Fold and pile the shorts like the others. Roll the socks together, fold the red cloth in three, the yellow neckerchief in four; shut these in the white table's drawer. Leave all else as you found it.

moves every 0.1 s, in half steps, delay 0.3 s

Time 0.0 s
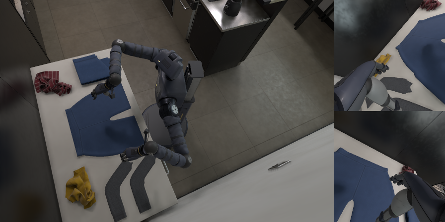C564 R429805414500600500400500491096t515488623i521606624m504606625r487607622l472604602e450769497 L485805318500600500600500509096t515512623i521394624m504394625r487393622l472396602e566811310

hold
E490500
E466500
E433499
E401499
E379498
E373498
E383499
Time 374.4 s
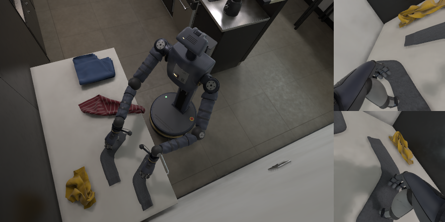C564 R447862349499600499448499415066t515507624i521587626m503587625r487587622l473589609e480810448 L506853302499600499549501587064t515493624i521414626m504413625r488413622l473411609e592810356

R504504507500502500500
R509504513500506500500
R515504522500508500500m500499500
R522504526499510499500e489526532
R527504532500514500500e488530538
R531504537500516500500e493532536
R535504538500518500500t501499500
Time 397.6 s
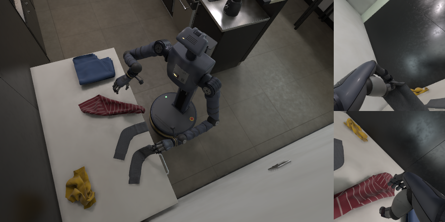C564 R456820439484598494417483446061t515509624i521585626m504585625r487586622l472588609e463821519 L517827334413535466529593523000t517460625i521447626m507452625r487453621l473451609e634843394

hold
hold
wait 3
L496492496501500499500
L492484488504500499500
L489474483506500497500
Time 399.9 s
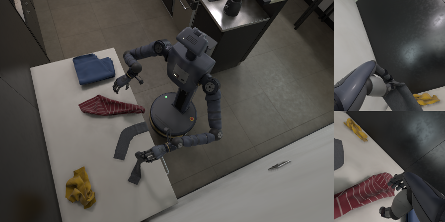C564 R456820439484598494417483446061t515509624i521585626m504585625r487586622l472588609e463821519 L500792314418551473540583538000t517460625i521447626m508451625r487453621l473451609e624812357

L471434480504500496500
L470436482504500496500
L468442480504500496500
L467448482503500497500
L467460484501500499500
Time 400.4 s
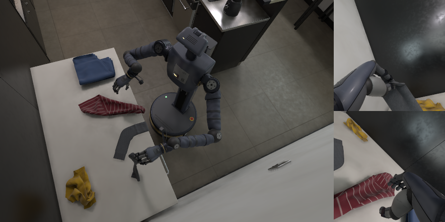C564 R456820439484598494417483446061t515509624i521585626m504585625r487586622l472588609e463821519 L492776308420556476543580542000t517460625i521447626m508451625r487453621l473451609e615797349

L465470486501500499500
L462478494
L459484502t505455473
L453488514i497527486
L448488526
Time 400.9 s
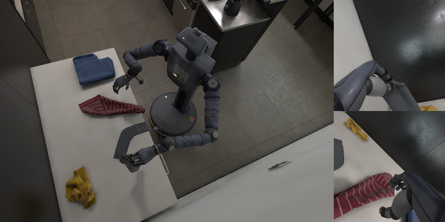C564 R456820439484598494417483446061t515509624i521585626m504585625r487586622l472588609e463821519 L482764304422558478545578544000t517459625i521447626m508451625r487453621l473451609e603784346

L443490536
L440492541
L446496542e450502513
L455496536
L466498528
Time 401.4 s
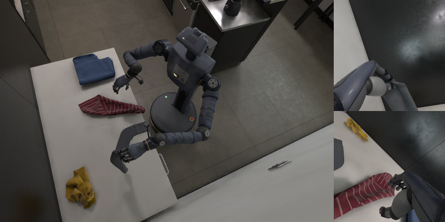C564 R456820439484598494417483446061t515509624i521585626m504585625r487586622l472588609e463821519 L469762310422558478545578544000t517459625i522447626m508451625r487453621l473451609e592784347

L476500522
L488500511
hold
hold
hold
